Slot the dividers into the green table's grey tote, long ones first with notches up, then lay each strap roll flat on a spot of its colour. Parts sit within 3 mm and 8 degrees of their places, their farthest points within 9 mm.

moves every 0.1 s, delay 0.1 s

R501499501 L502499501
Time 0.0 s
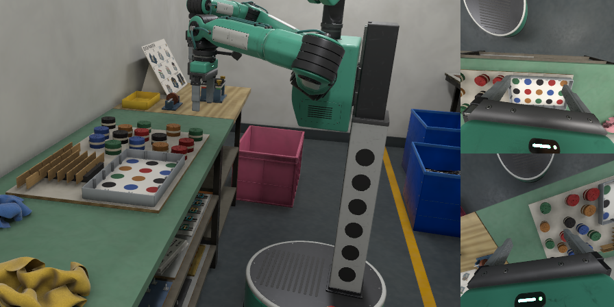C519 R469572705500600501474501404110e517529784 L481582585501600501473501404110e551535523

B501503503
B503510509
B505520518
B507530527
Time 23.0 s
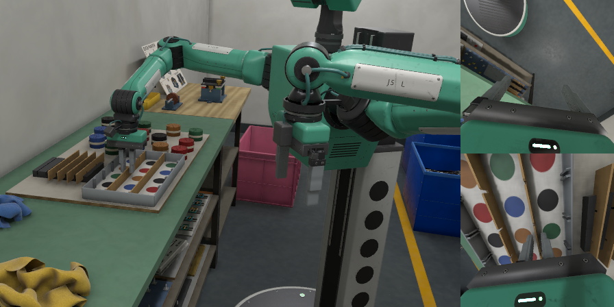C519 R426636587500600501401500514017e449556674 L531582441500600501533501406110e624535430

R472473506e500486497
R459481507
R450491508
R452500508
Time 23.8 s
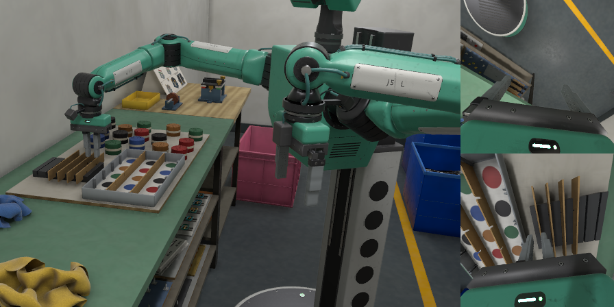C519 R397629591500600501401500514017e447555668 L531582441500600501533501406110e624535430

hold
hold
hold
R500500501
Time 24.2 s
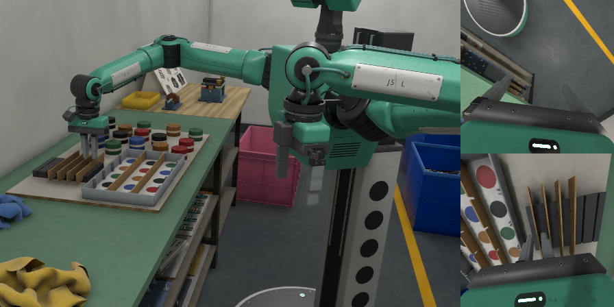C519 R397630591500600501401500514017e447556668 L531582441500600501533501406110e624535430

hold
hold
hold
R502503501
R502508501
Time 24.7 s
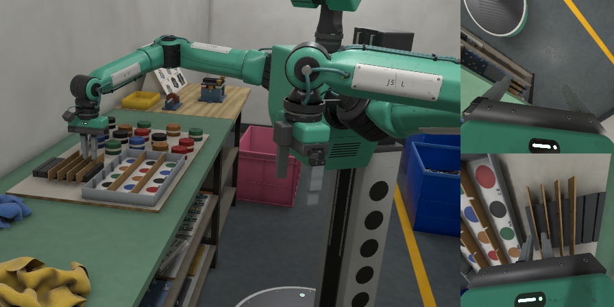C519 R397630591500600501401500514017e447556668 L531582441500600501533501406110e624535430

R501513501499499500500
R501514501
R501512501500500500500
R501507500
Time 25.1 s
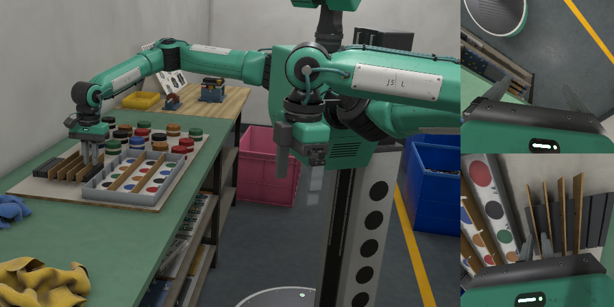C519 R397636591500600500401500513017e447559668 L531582442500600501533501406110e624535430

R501504500
hold
hold
R500500501500500500483
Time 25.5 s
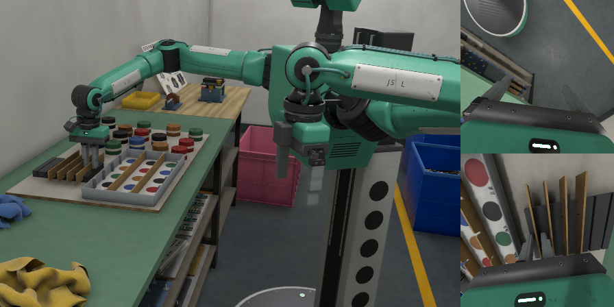C519 R397637591500600500401500513017e446559667 L531582441500600501533501406110e624535430

hold
R501499501
hold
hold
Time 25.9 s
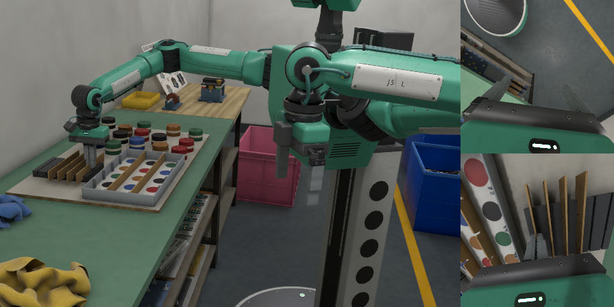C519 R397637591500600501401500513002e446559667 L531582441500600501533501406110e624535430

hold
R501492501
R501483501
R505472503500501500500e503485505
R509467505500504500500
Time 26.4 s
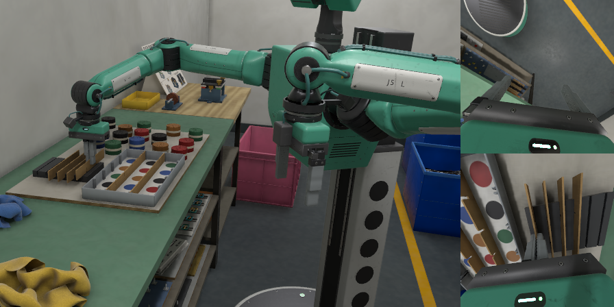C519 R397631592500600501401500514002e447556669 L531582441500600501533501406110e624535430

R514473507500510500500
R518484508500515500500
R518493509500518500500
R516496509500519499500
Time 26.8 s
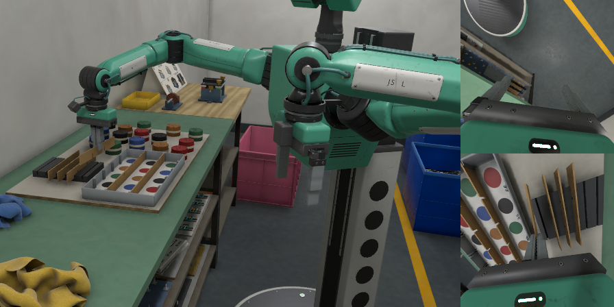C519 R404623595499600501406499533002e450552675 L532582441500600501533501406110e624535430

R516497508500519499500
R516498508500519500500
R516499508500519500500
R516499509500519500500
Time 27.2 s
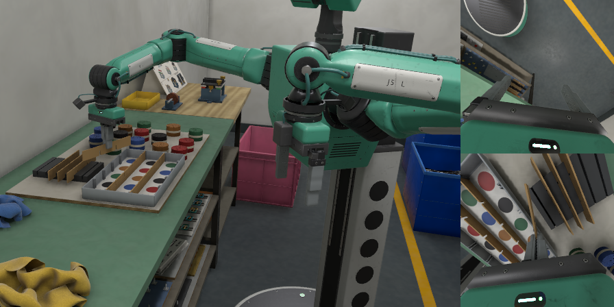C519 R410623598500600501419499558002e452551680 L531582441500600501533501406110e624535430

R517499509500519500500e506497510
R517500508500519500500e506497510
R517500508500519500500e506498510
R516499508500519500500
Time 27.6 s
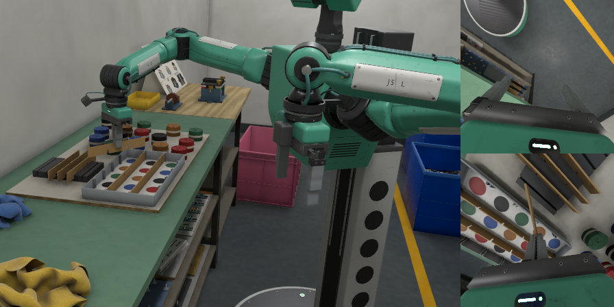C519 R417623601499600501438499579002e455550685 L531582441500600501533501406110e624535430

R516499508500519500500
R516499508500519500500
R516500509500519500500
R517500508500519499500
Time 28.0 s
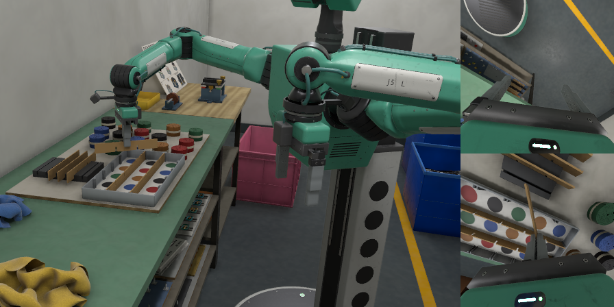C519 R424623605499600501463499593002e458550690 L531582442500600501533501406110e624535430

R517500508500519499500
R516500508500519500500
R516501508500519500500
R517502508500519500500e507499509
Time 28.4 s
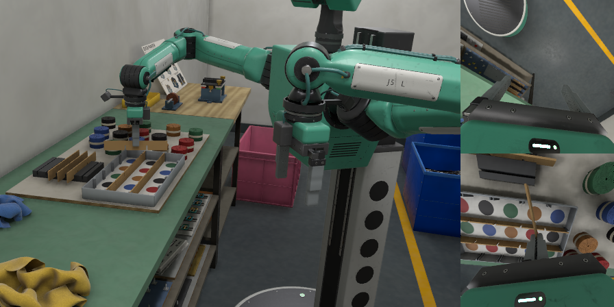C519 R430623608500600501491499600002e461551694 L531582442500600501533501406110e624535430

R518505509500517500500e507500508
R518508510500515500500e508502510
R514511507500510500500
R508511504500505500500
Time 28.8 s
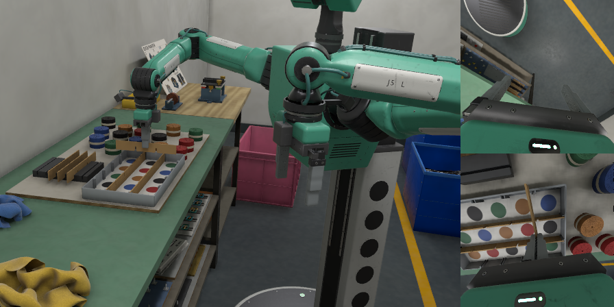C519 R437627611500600501512499599002e465552698 L532582442500600501533501406110e624535430

hold
hold
R500499501
hold
hold
